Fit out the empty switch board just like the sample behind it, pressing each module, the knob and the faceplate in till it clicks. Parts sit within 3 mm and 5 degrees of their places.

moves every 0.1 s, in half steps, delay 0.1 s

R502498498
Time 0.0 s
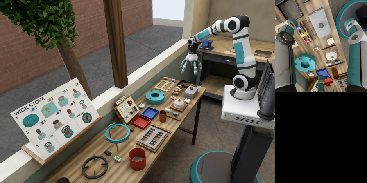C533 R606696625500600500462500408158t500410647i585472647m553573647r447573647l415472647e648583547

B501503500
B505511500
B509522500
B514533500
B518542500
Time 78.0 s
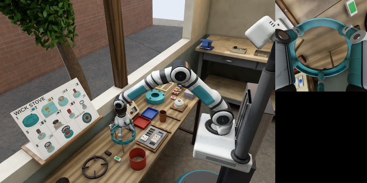C533 R465736485500600500412500548129t500428646i569478647m543559647r457558646l431477646e550620472

R504470501t500510501i487504501m492489501r508488501l513505501
R502468500t500501500i498501500m500499499r501498500l502501500
R502478500t500500499i499500499m500500499r499501499l500500499
Rt500499499m501501499
Rt500499500i499500500r500499500l501500500
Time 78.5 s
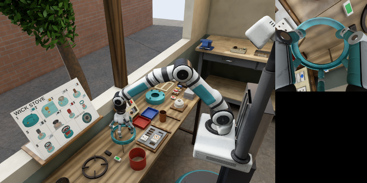C533 R465730485500600500412500548115t500433646i561480647m539553647r462552647l439480647e553618471

Rt500504500i493502500m495494500r504494500l506502500
R502494502t500503500i498501500m499499500r501498500l502501500
R502482502t500506500i496502500m498497500r503497500l504501500
R502470502500498500500t500508500i495502500m497496500r503496500l506502500
R496458510502494498500t500510500i492503500m495493500r505493500l509503500
R488450522504488499500t500510500i490503500m494491500r506491500l510503500
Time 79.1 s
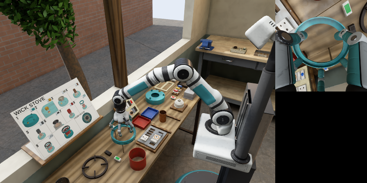C533 R464728485500600500412500548106t500438646i557481647m536549647r465548646l443482646e554617471

R482452535505484497500t500510500i489503500m493491500r507491500l511504500
R476458545507480497500t500511500i489504500m493490500r507491500l511504500
R471464550509478497500t500511500i489504500m493490500r507491500l511504500
R471466554509476497500t500511500i489504500m493490500r507490500l511504500
R471468554509476497500t500511500i488504500m493490500r507490500l511503500
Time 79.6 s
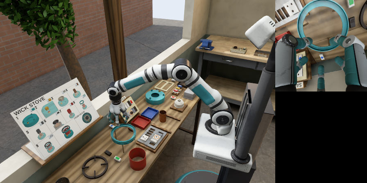C533 R458715495502600506406500533071t500456646i541487647m526535647r475535647l460487647e552619474

R471468554511476498500t500511500i488504500m493491500r507490500l512503500
R471468552510474500500t500511500i488504500m493491500r507491500l511503500
R471470552510472500500t500505500i494502500m497496500r503496500l505502500
R473472550510474500500t500505500i495501500m497495500r503496500l504502500
R476476545510478502500t500502500i496501499m498497499r502497499l503501499
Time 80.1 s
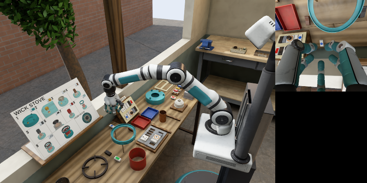C533 R449707510501599515400500508039t500472647i525492647m516522647r484522647l475492647e546625478

R479490539510480502500t500505498i492503497m495493497r505493497l508503497
R482506534508480501500t500502500i499500500m499499500r501499500l501500500
R485528530508478501500t500502499i497501499m498498499r502498499l503501499
R487546526510476502500t500499501i503499501m501502501r499502501l497499501
R493560519510474504500
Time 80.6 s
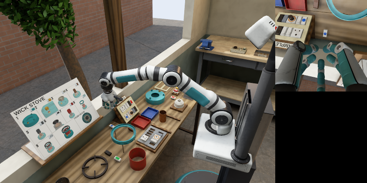C533 R442707520497597523401500488029t500476646i520493646m513518646r487518646l479493646e542631480

R495562515512474504500
R498564512512474504500r499501501
R499566508509474506500
R501568506509474506500
R503568505507476505500
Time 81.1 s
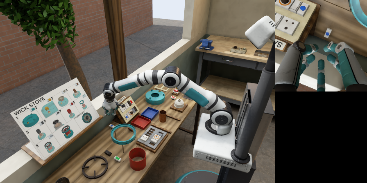C533 R440725524487594530407499463032t500476646i522493646m514519646r486519647l477493646e541632481

R504566503508478503500
R504564503508480503500
R502558500505484505500
R504550501503488505500
R504538501504492503500
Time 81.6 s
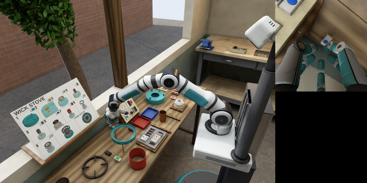C533 R440743525477592533416499445032t500476646i522493646m514519646r486520647l477493646e539635481

R504526501502494502500
R502512500
hold
hold
R504514503
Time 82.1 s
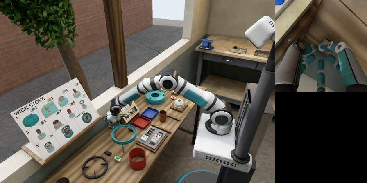C533 R440750525474591533419499441032t500476646i522493646m514519646r486520647l477493646e538637482

R502532502
R502536502
R502528502
R504520501
R502512500
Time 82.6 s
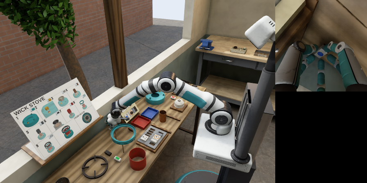C533 R440757526475591533419499441032t500476646i522493646m514519646r486520647l477493646e536641483

R502506500
hold
hold
Rt500503500i497501500m499498500r502498500l503501500
Rt500505500i496501500m498497500r503497500l504501500
Rt500505500i496501500m498496500r503497500
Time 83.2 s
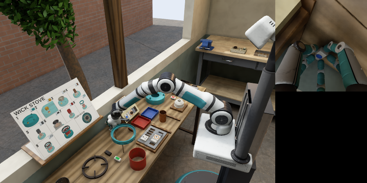C533 R439759525474591533419498441031t500476647i522493647m514519646r486519646l478493646e535642483

Rt500501499i498501499m499499499r502499499l501500499
Rt500502498i494502497m497496498r504495497l505502498
Rt500503498i493503496m497496497r505494496l506502497
R504500501t500504498i493503496m497496497r506493496
R504494501m498497498
